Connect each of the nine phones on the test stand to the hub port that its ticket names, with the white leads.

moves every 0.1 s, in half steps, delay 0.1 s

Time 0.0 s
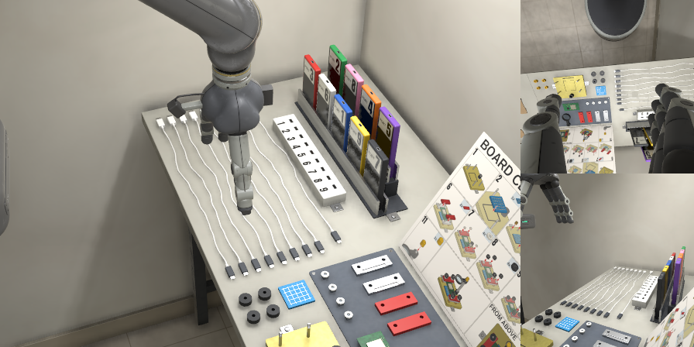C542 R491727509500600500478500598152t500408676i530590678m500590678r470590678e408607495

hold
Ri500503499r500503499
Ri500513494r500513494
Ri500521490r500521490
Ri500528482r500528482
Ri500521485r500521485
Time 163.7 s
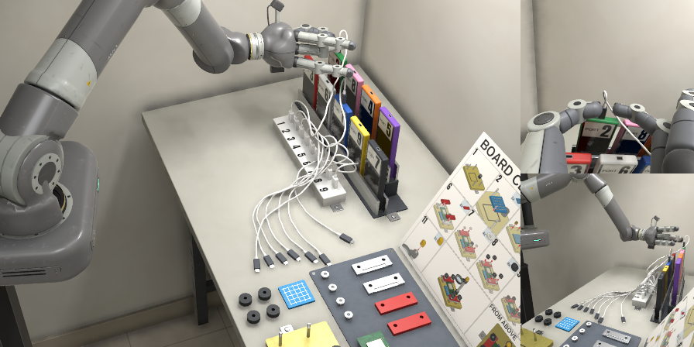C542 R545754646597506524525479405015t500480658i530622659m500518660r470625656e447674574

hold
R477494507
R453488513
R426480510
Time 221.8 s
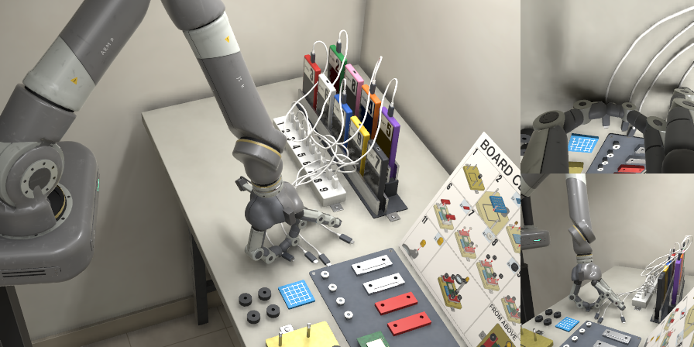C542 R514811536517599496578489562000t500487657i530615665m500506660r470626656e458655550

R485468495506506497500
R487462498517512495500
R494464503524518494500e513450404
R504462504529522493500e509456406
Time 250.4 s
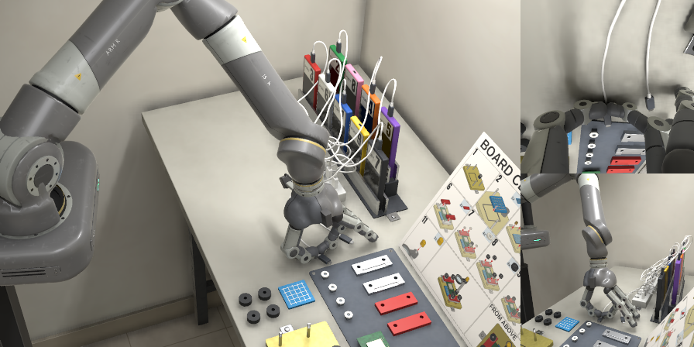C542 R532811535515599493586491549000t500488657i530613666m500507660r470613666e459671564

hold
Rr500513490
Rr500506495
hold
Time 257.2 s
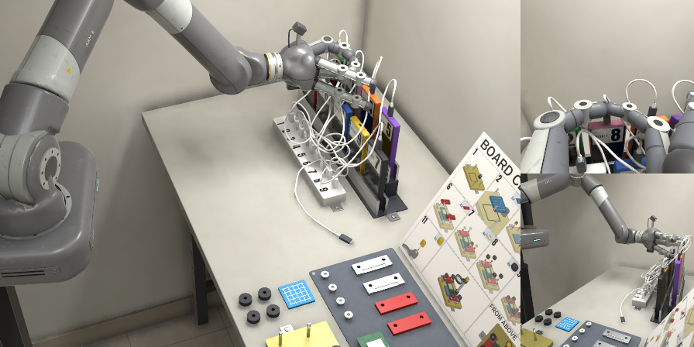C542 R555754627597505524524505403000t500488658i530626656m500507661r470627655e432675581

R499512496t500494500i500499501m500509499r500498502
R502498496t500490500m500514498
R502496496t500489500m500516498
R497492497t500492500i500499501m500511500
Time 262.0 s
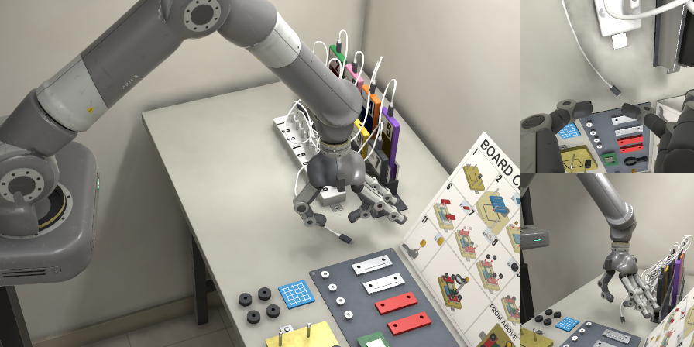C542 R542798545508599487599493511044t500465658i530625657m500532660r470625657e475657525

hold
R501512504504504499500
R502530511510510499500
R502542514514514501500
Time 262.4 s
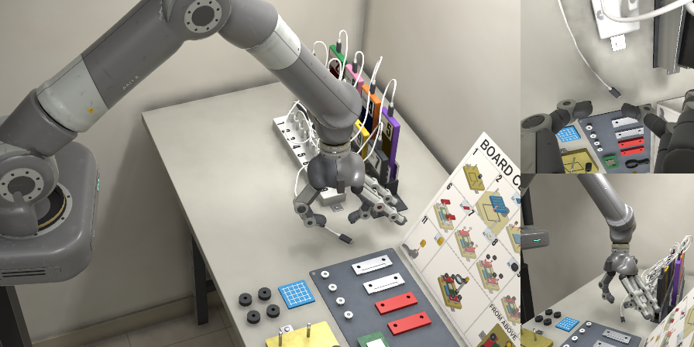C542 R542800546508599489599493508044t500465658i530625657m500532660r470625657e476658525

R502544517514516501500
R501538510510512499500
R498530504
R486518496
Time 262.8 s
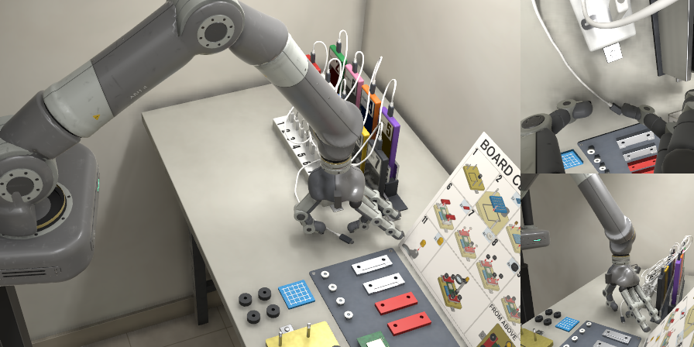C542 R543809549507600496600493498044t500465658i530625657m500532660r470625657e481663524

R470508487
R458500484500500500500
R456500484
R458500484
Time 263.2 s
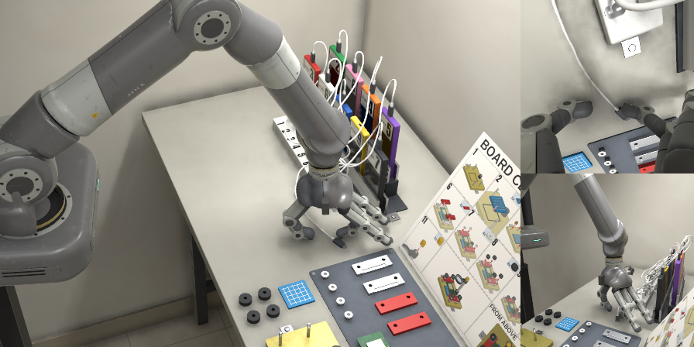C542 R536810546507600496600492498044t500465658i530625657m500532660r470625657e480662523

R460500482
R474490489
R493476498
R506472500497490500500
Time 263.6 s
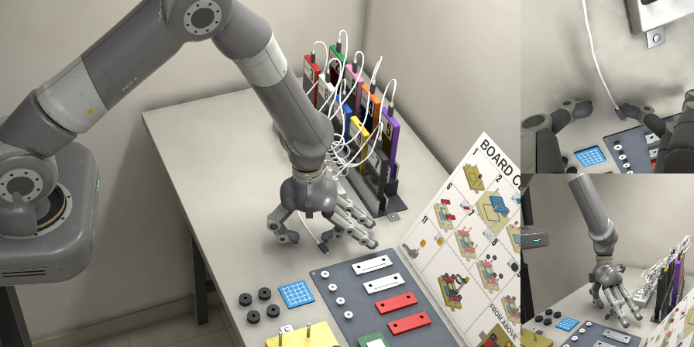C542 R529809543508600496600492498044t500465658i530625657m500532660r470625657e476657523

R506480497496478498500
R507484496496470498500
R510486496496468498500
R511486498494468497500
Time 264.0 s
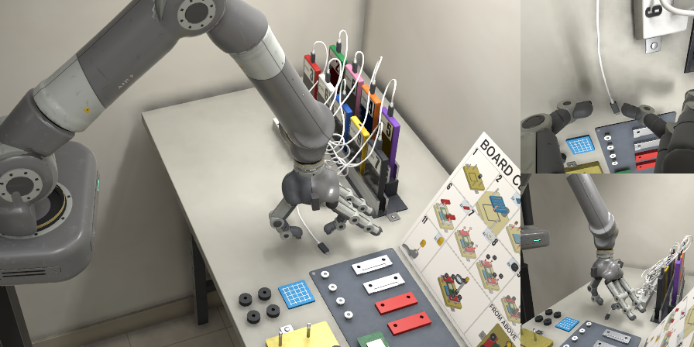C542 R530804543510599495598491516044t500465658i530625657m500532660r470625657e474654521

R511486498494470497500
R511484498496470496500
R511484498496470496500
R510486496494470497500
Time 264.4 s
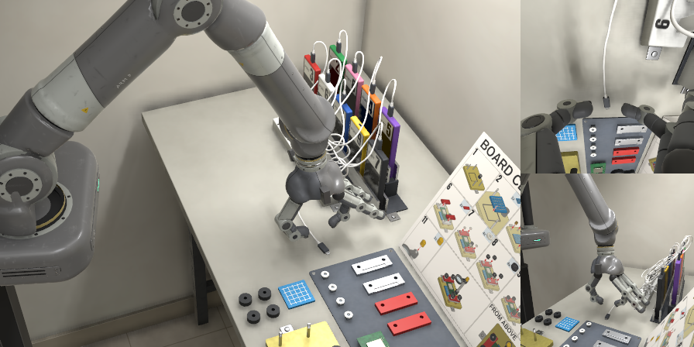C542 R533801542514599494591489539044t500465658i530625657m500532660r470625657e473652520

R511486498494470497500
R510490499497478497500
hold
hold
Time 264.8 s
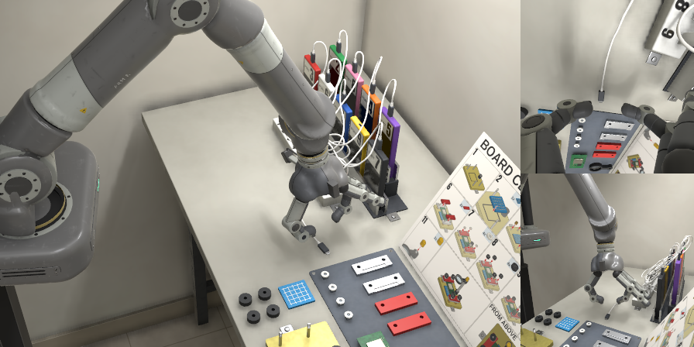C542 R535799542517598494582489556044t500465658i530625657m500532660r470625657e472651518

R487534504499506501500t500504500m500498500
R478566506499512501500t500512500m500490500
R484562506t500513500m500488500
R494538503500504500500t500511500m500488500
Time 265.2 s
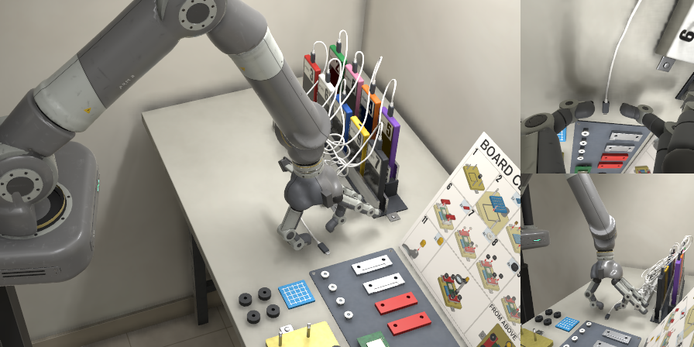C542 R532808543516599493585490552034t500471658i530625657m500528660r470625657e474655522

R499516499t500500499i500499501m500497498r500499500
Rt500506496i500496504m500488493r500497503
Rt500512493i500493506m500478486r500494505
Rt500518490i500492507m500472482r500492506
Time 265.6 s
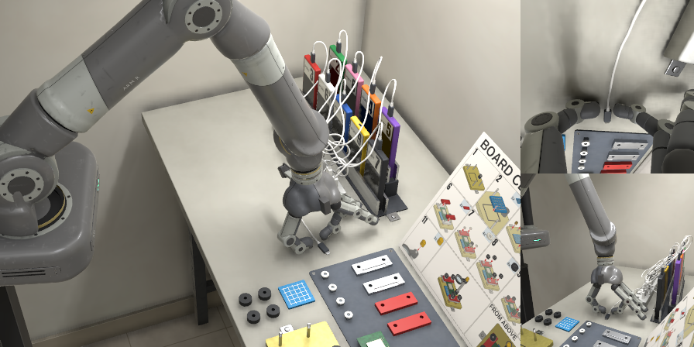C542 R532811543516599493586490551015t500478656i530623658m500516656r470623658e476658525

Rt500516492i500490508m500479489r500491508
Rt500495504i500502498m500513510r500502498
R501502499t500494505i500505496r500508494
Rm500513508r500508493
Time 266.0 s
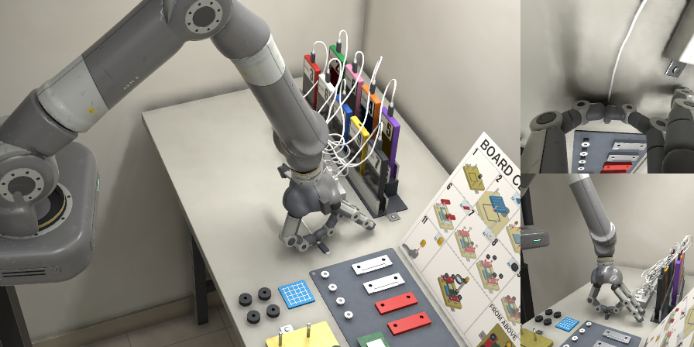C542 R532811543516598493586490551000t500485654i530615666m500507654r470615665e476658525

Ri500506495r500507494
Rt500498502i500505496m500505503
Rt500497502i500505496m500501501
Rt500502502i500505496m500498500
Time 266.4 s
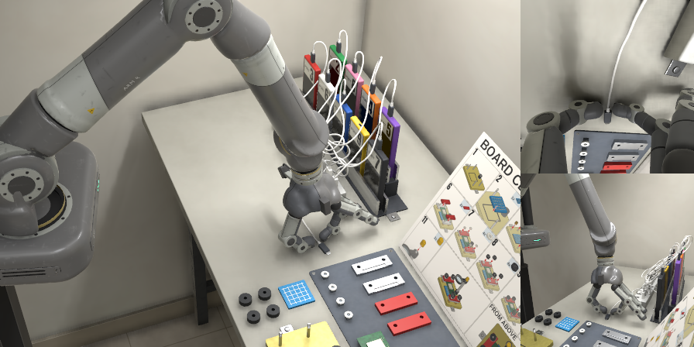C542 R532811543516598493586490551013t500482656i530621661m500518660r470624658e476658525

Rt500504502m500495500r500501499
Rm500495500
R500504500t500503501m500495500
Rt500503501m500495500
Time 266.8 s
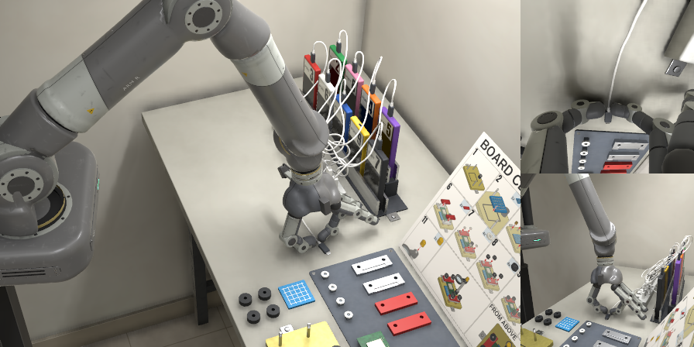C542 R532811543516599493586490551006t500485657i530624657m500514660r470624657e476658525

Rm500495500
Rt500503501m500495500
Rt500503501
Rt500499500m500497498
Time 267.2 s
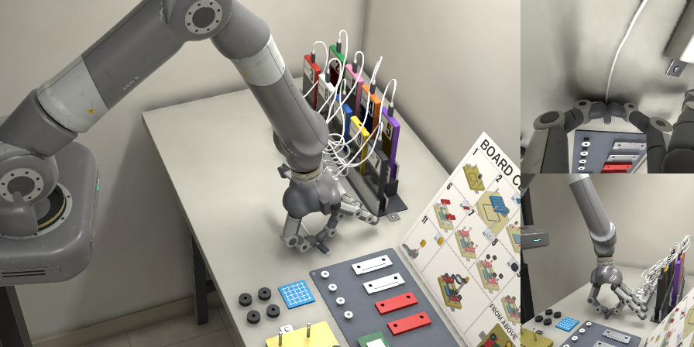C542 R532811543516599493586490551000t500488657i530625657m500509661r470625657e476658525

Rt500508495i500496503m500484490r500495504
Rt500515490i500493506m500473481r500493506
Rt500519487i500493506m500469475r500493506
Ri500492506m500470476r500492506
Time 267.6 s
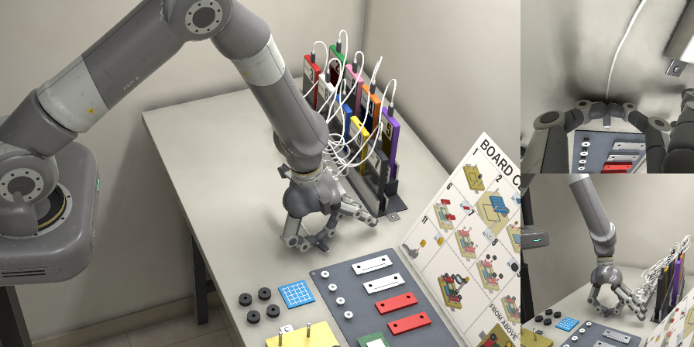C542 R532811543516599493586490551000t500488657i530620661m500508660r470620661e476658525

Rt500518488i500492506m500471477r500492506
Rt500516489i500492506m500474480r500492506
Rt500515491i500505496m500476483r500505496
Ri500514489r500514489
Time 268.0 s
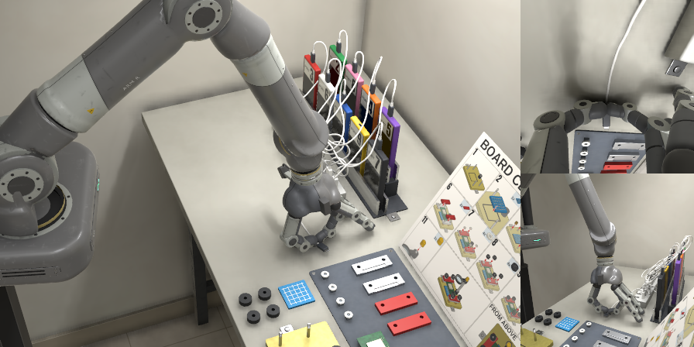C542 R532811543516599493586490551000t500488657i530612667m500507660r470612667e476658525

hold
hold
hold
hold
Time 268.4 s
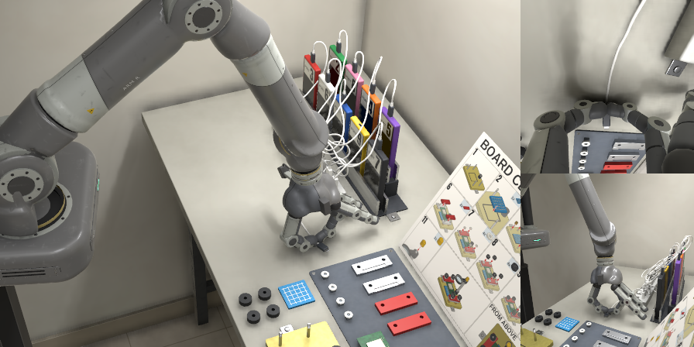C542 R532811543516599493586490551000t500488657i530626656m500507660r470625656e476658525

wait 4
R486484496
R471464491501502499500
R471458491510512493500
R478462493520522490500
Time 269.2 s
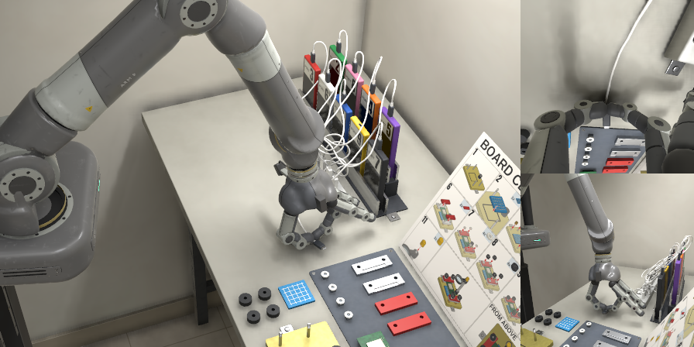C542 R529807542516598493586489550000t500489658i530626656m500507660r470625656e473654524

R485464498525526489500
R488464505525526489500
R488462511523526487500
R492460515523526487500
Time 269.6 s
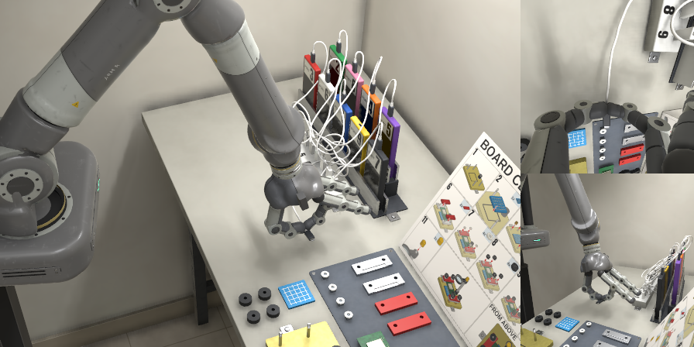C542 R525799542525597506592474531000t500489658i530626656m500507660r470625656e465645519

R496460520525524486500
R499460523525524486500
R502458526525524486500
R506458530526522484500
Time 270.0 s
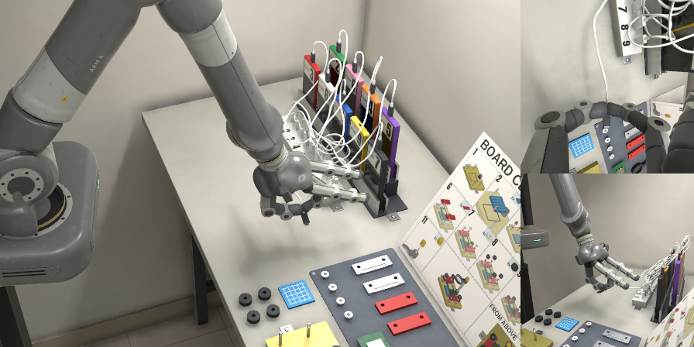C542 R525790546538591518592461506000t500489658i530626656m500507660r470625656e457638518

R511460533528520486500
R514460536528520486500
R518458538529520485500
R516460542529520485500e488496511
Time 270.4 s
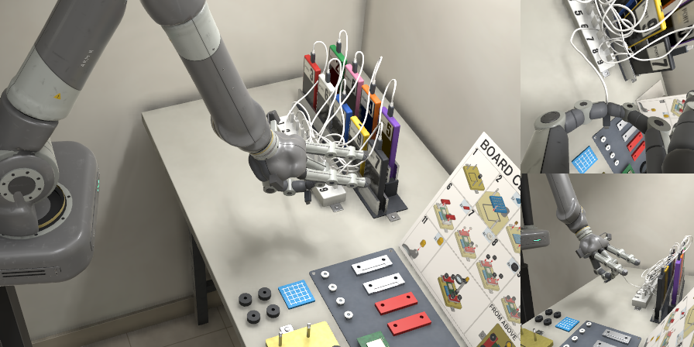C542 R527780554551581528586452482000t500489658i530626656m500507660r470625656e452635517

R521462541528520486500
R525464545529518485500
R527466545530518486500
R529468544530518486500
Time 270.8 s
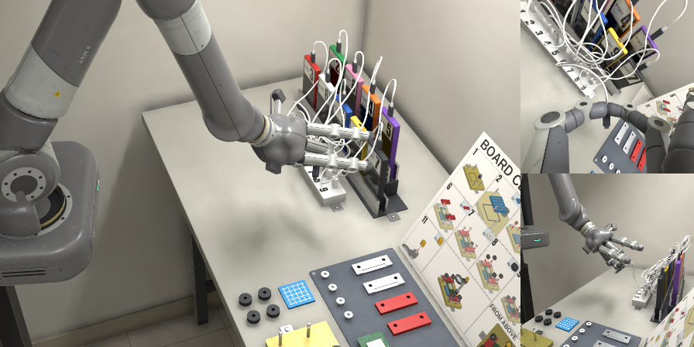C542 R532771564565567535576449458000t500489658i530626656m500507660r470625656e451635519

R530468543532516485500
R532472544530516486500
R533476543532516487500
R532478544532516487500
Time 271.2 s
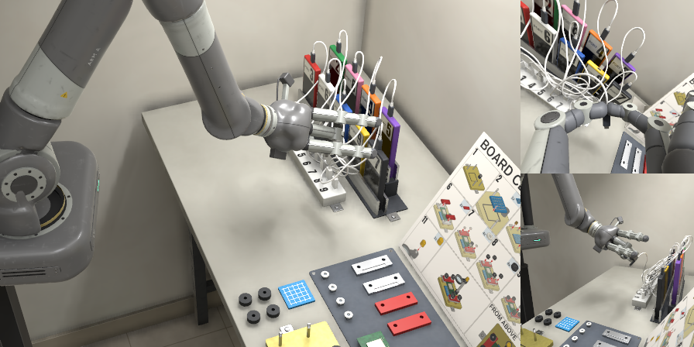C542 R539764573576552540564455438000t500489658i530626656m500507660r470625656e454638522

R532480541533516489500
R531484540533516489500
R531488537533516489500
R529492536533516489500
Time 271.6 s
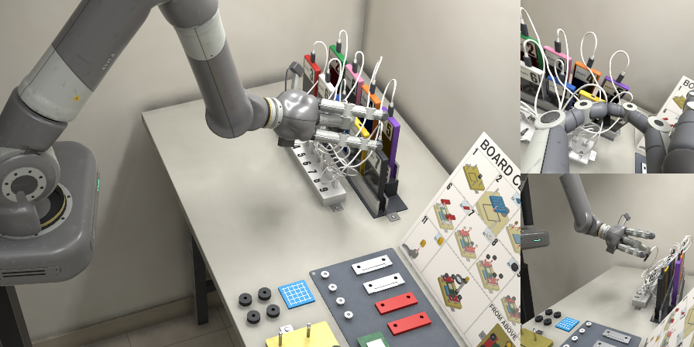C542 R547759583584535541551468420000t500489658i530626656m500507660r470625656e461644526

R528496534533516489500
R527500530533516489500
R523504525534516490500
R519508524533514492500
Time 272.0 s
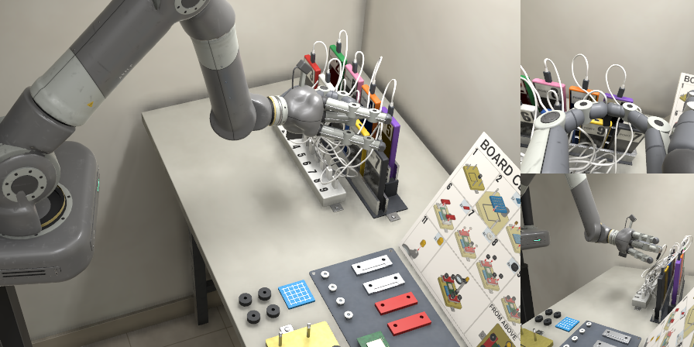C542 R553757590591518536539487409000t500489658i530626656m500507660r470625656e470654531

R516512518524510494500
R512514513514508495500
R507510505507504496500
hold
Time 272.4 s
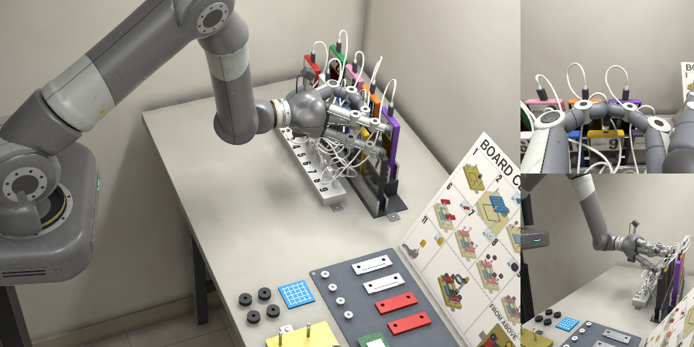C542 R557759594595508530530503405000t500489658i530626656m500507660r470625656e477664535

hold
hold
R500510500
R500518500
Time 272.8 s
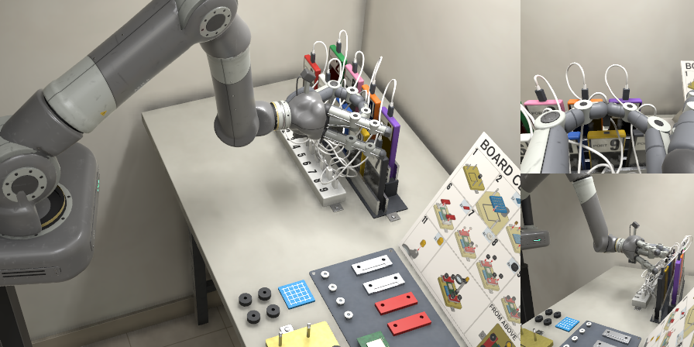C542 R557760594595507530530504405000t500489658i530626656m500507660r470625656e477665535

R499514499
hold
hold
hold
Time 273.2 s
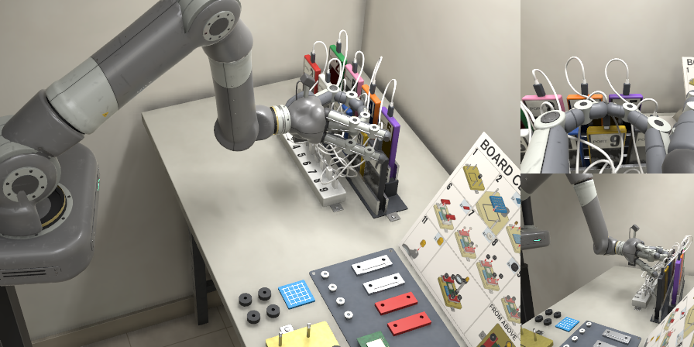C542 R557763594595507530530504405000t500489658i530626656m500507660r470625656e478667536

R504504502
R507506502
R507506502
R504506502
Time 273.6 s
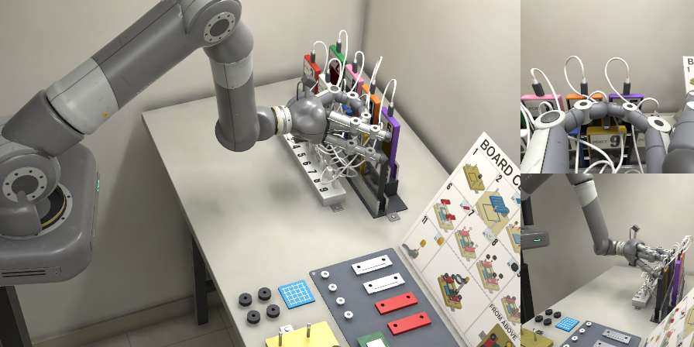C542 R558763594595506530530504405000t500489658i530626656m500507660r470625656e479668536

R503508500
R500510500
R494512497500500503500r500502498
R490516495r500505495
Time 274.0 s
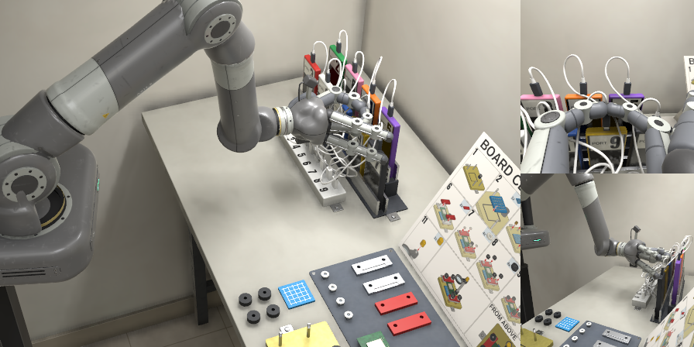C542 R559764595595506530530503405000t500488658i530626656m500507660r470626656e479669536

R488520492
R486526491r500503496
R488532492r500498502
R490532492r500497503
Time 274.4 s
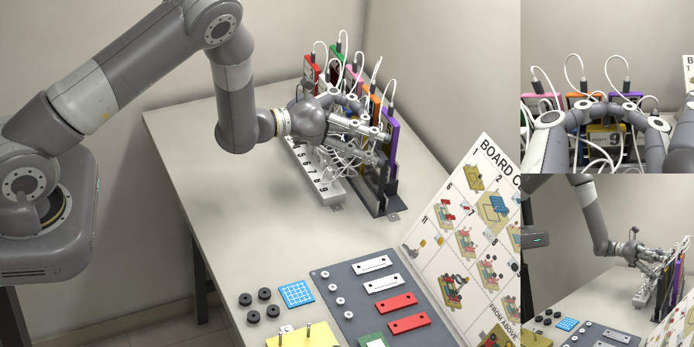C542 R557764594595506530530504405000t500488658i530626656m500507661r470630652e480669536

R490532492498500504500
hold
hold
R496512498t500499499i500499501m500496495r500498502
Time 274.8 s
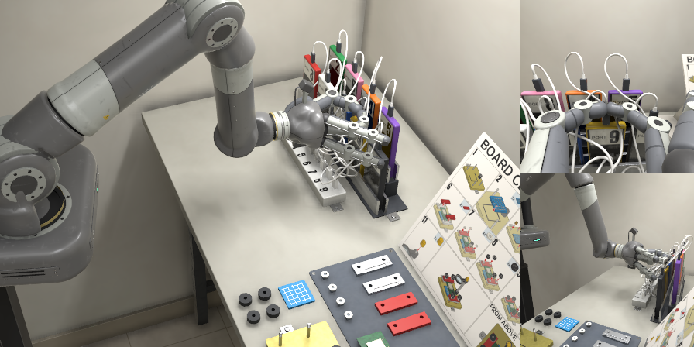C542 R557765594595505531531504405000t500488659i530626656m500507661r470627655e480671536

R497500500t500491500m500513498
R497498500t500489500m500515498r500498502
R496496498t500489500m500515499
R489496497t500496500m500505501
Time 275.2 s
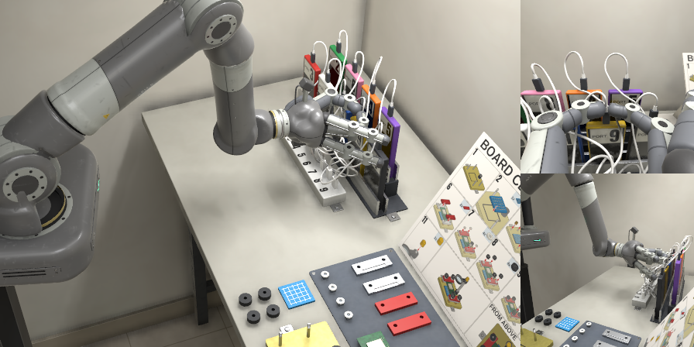C542 R556765594595507530530504405009t500483658i530625656m500515659r470625656e479669536

R482498492t500500499m500499501
R486500494t500502500e495496507
R496500498t500502500m500497500
hold
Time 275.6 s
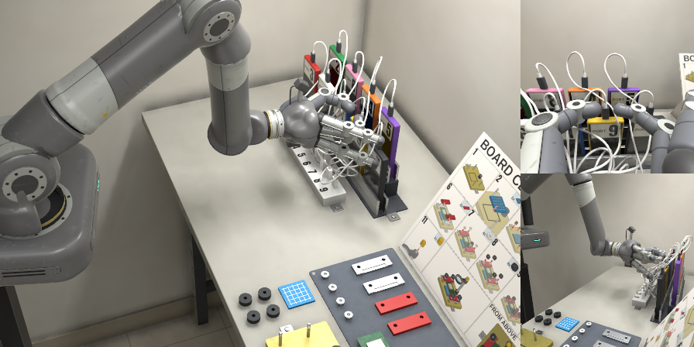C542 R554765592595507530530503405017t500479657i530625657m500519660r470625657e478668536

Rm500499500
R496498498
R479494492
R461488484
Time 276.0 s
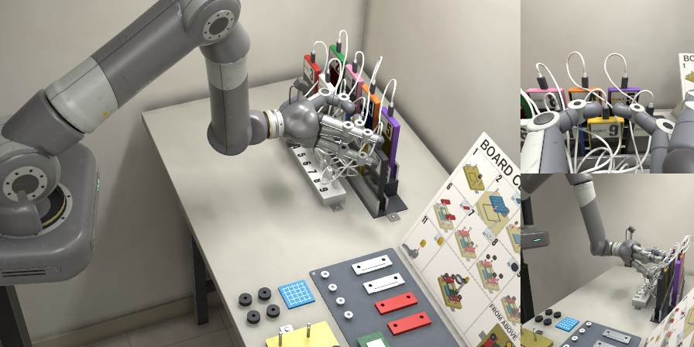C542 R553765592595507530530504405015t500480658i530625657m500518660r470625657e478668537

R440480476
R425474471
R419470470
R421468469
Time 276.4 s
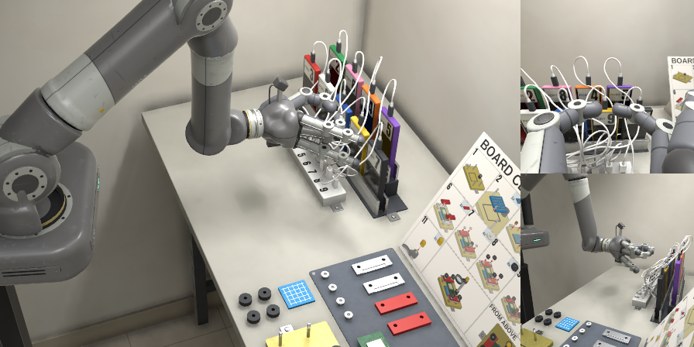C542 R541761588595508531530504405015t500480658i530625657m500518660r470625657e475662535

R422464470
R424458472
R428452474
R433448474
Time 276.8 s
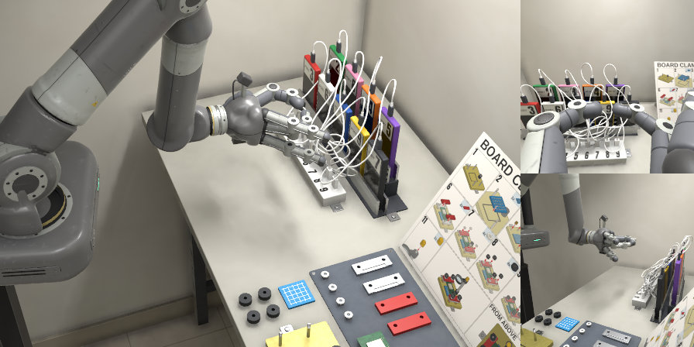C542 R523752581595508531531504405015t500480658i530625657m500518660r470625657e467652533

R451456482
R476472492
R493490498
hold
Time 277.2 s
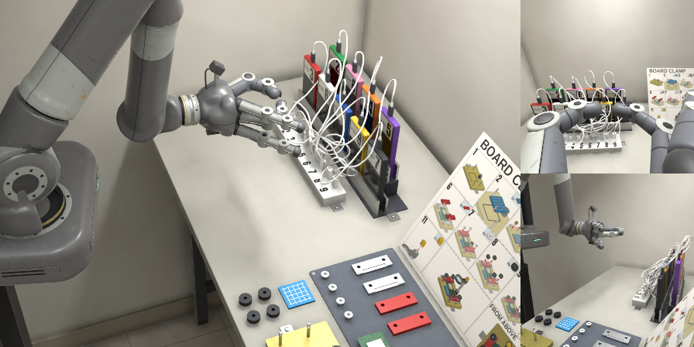C542 R513743577595508531530504405015t500480658i530625657m500518660r470625657e458643531

hold
hold
hold
hold
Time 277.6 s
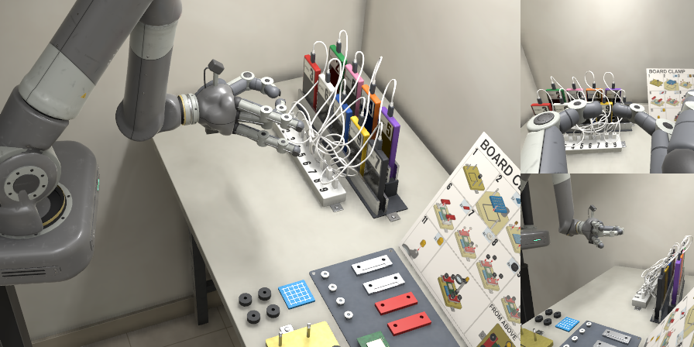C542 R512743577595507530530503405015t500480658i530625657m500518660r470625657e458643531

hold
hold
hold
hold
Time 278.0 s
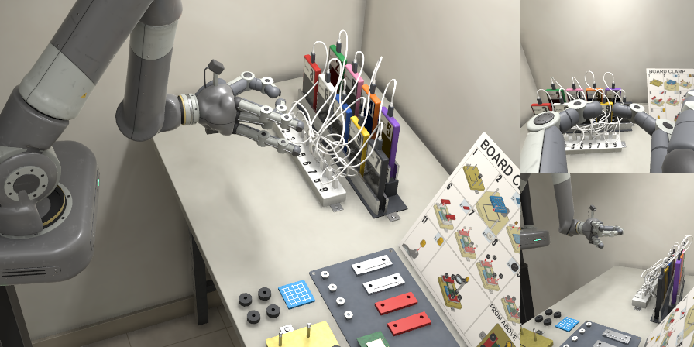C542 R513743577595507530530504405015t500480658i530625657m500518660r470625657e458643531

done
